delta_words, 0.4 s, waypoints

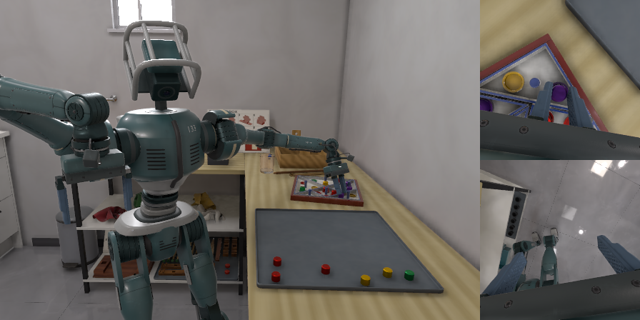R -290 291 662, 0 100 0, -82 0 -57, 110. L 458 532 1443, 23 91 -35, -84 0 -55, 24. Base. Camera 583, 0 26 96, 100 -1 0

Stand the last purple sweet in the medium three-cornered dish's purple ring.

R right 0 L down 8 close 1 B500500500
